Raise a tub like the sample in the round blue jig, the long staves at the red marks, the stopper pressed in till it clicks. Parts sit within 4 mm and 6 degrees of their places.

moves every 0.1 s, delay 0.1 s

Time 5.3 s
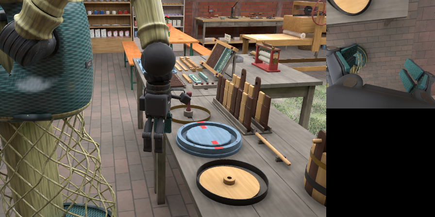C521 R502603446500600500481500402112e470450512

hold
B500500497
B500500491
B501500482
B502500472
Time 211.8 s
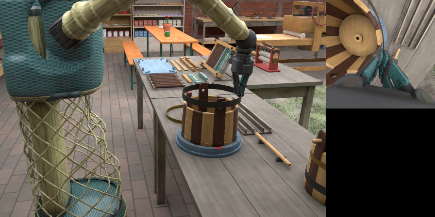C521 R589611583497600499598503519004e501490532

R499514501
R499508501
R499503501
R499501500
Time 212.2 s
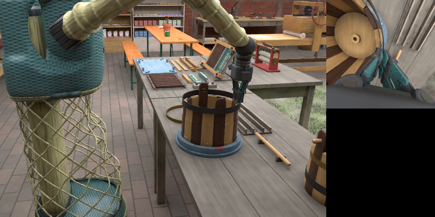C521 R589617583497600499598503519004e503493533

hold
hold
hold
R499499501500500500510
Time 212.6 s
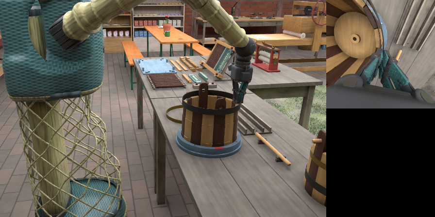C521 R589618583497600499598503519004e504493533

hold
hold
hold
hold
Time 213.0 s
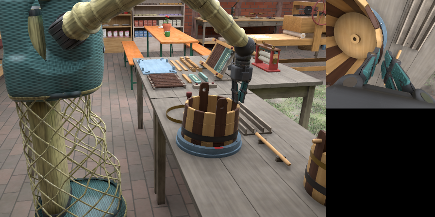C521 R589618583497600500598503519016e504493533

hold
hold
R499498501
R500497501
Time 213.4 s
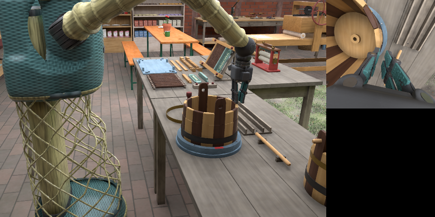C521 R589618583497600499598503519016e504493533

R500495500
R499493502
R498491509500502500500e499496502
R497491518500504500500e501494508
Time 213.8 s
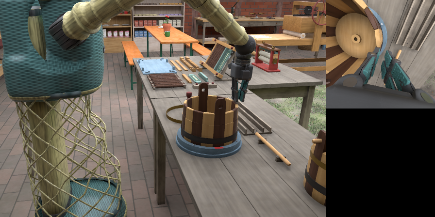C521 R588615584497600500598503518016e503492533

R496493528499505499500e504492516
R494496537499507499510
R492499545500509499500
R490504549500510499500
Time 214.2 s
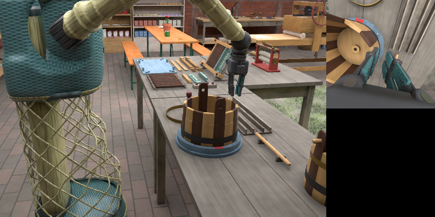C521 R587613597498600499600502509026e505489540

R487514551500511499500
R484523550500512500500e514501538
R482531547500512500500
R481536543501511499500
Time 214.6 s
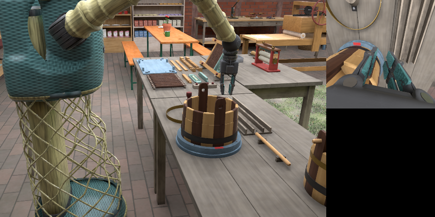C521 R581621619498600499600502491026e510486557

R481538540501510499500
R480538539500510499500
R482537536500509499500
R485535532501508499500e510516535
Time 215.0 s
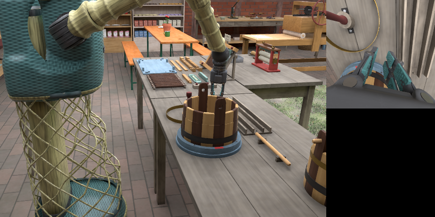C521 R573638637499600499597500476026e517490576

R488530524501506499500e508516527
R491526516500505499500
R495520510
R497515505500501500500
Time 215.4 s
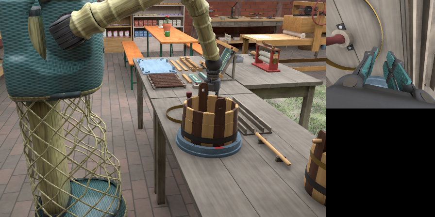C521 R568651647501600500595499467026e521496590

R499509502
R500504500
hold
hold
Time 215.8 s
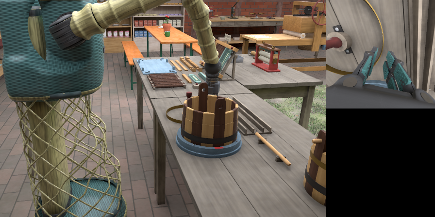C521 R568654647500600500594500467026e522499593

hold
hold
hold
hold
R500509501
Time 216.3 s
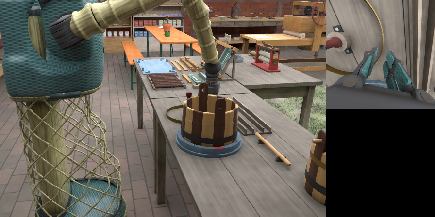C521 R568654647500600500594500467026e522499593

R501518501
R501523501
R502521501
R500516500
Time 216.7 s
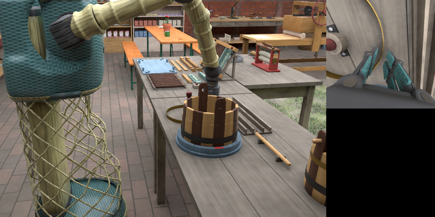C521 R569661648500600500594500467026e524504595

R500508500
R500503500
hold
R499500500500500500474
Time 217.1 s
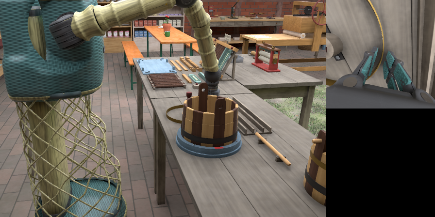C521 R569665648500600500594500467026e525508597

hold
hold
hold
hold
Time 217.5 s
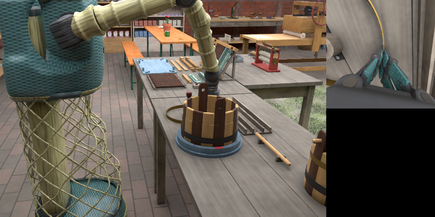C521 R569666648500600500594500467004e525508597

hold
R500498500
R500495500
R500489500
R500482501e497489490
R500471501e494482485
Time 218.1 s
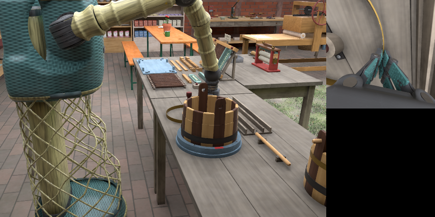C521 R569664648501600500594499467004e524506597

R500461500501500501500
R499452500
R499445501
R500441500
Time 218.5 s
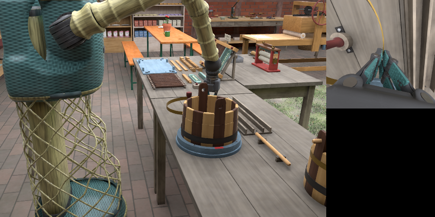C521 R569648648502600500594498467004e520495592

R501439498e483468475
R503440491500501502500e482471470
R506442482e481474467
R508445477500501502500e481478465
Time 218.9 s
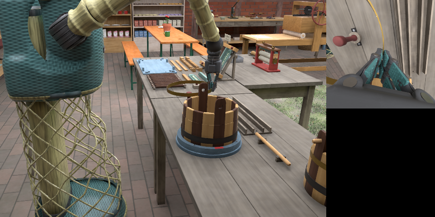C521 R569622646501600500594499467004e512479583

R509448472500500502500
R512456463500496502500
R514466455500493502500
R516478448500489502500
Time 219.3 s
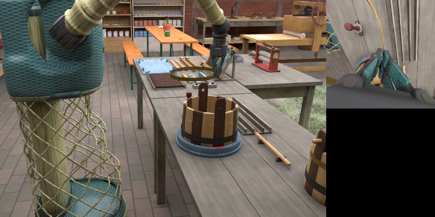C521 R573600634500600500595499469004e503470567

R517488444500485502500e493513451
R516495442500483502500e495518451
R516498442500483502500e494519455
R515499446500484502500
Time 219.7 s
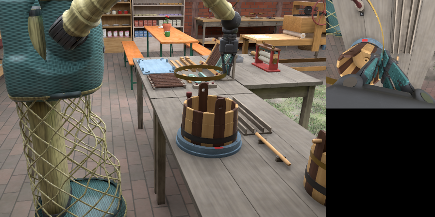C521 R580594609499600499600501491004e498474547

R513500452500486502500
R511501462500489501500
R508503471500491501500
R505505482499494501500
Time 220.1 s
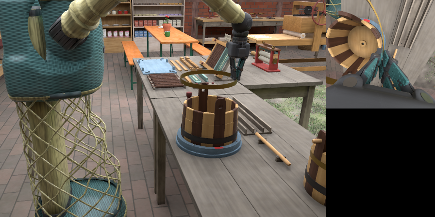C521 R585594588498600500599502513004e495481532

R502507492
R500505499
R500502501
R499499501500500502500
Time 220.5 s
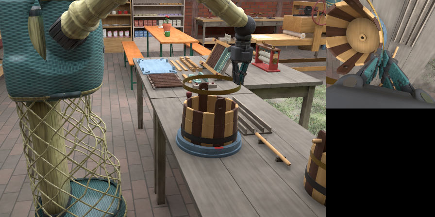C521 R587597583498600499598502518004e495483530

hold
hold
R500499501
hold
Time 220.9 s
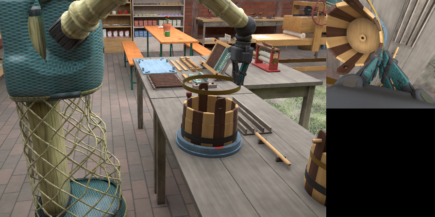C521 R587597583497600500598503518004e496484530

hold
hold
R501502500
R502506501e504506500
R502510501e505508500
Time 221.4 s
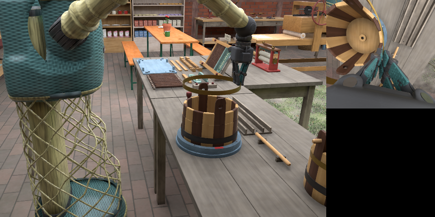C521 R587597583497600500598503518004e496484530

R500512500
R499514500
R499516501
R499519501
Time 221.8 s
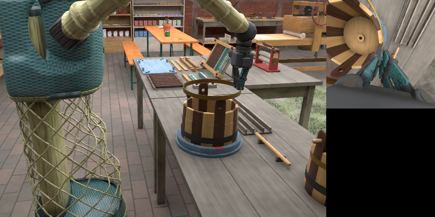C521 R588603583497600500598503518004e498487530

R500521501
R500520500
R499518500
R498513500
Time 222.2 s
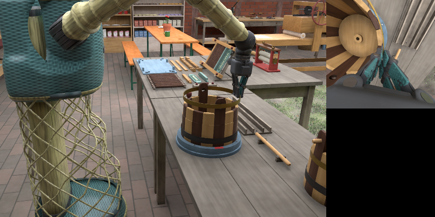C521 R588613583497600499598503518004e501491532

R499507501e503506499
R500503501
R500502500
hold
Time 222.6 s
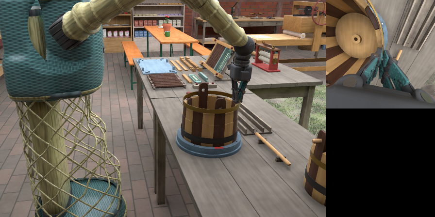C521 R588617583497600499598503518004e503493532

R499499501
hold
hold
hold
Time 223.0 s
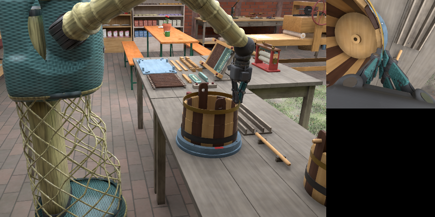C521 R588618583497600499598503518004e503494532

R499499500500500500510
hold
R499499501
hold
hold
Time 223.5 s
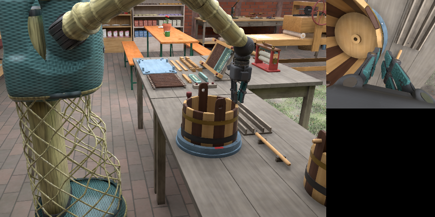C521 R588617583498600500598502518016e503493532

hold
hold
R500498500
R500497500
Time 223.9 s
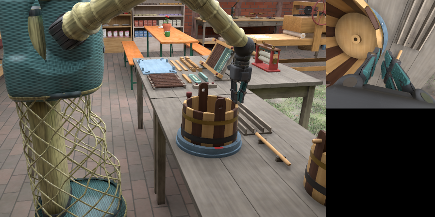C521 R588618583497600500598503518016e503494532

R499494501
R498492503
R495491511
R491492521
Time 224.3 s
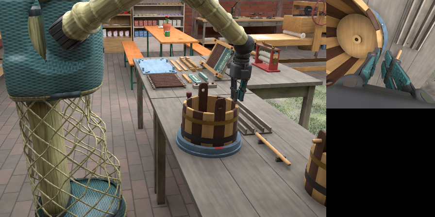C521 R587615584497600500598503518016e502492532

R486495532
R482498541500500500534e504490519
R478500548e506489524
R474502553500501499500e506487529
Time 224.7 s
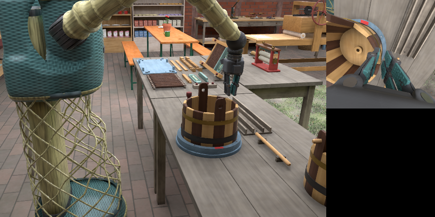C521 R581613599497600500598503518019e503488538

R471504555e506487532
R468505555e506488534
R465506553e505488535
R461508551501499499500e504488536
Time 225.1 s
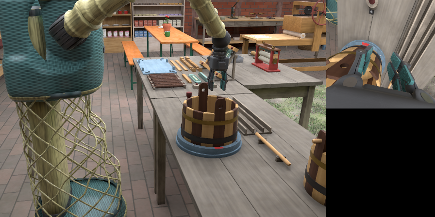C521 R568616623498600499598502517050e506482552

R459509548e503489537
R459509546e502490539
R462510542500500500500e502492538
R466510537
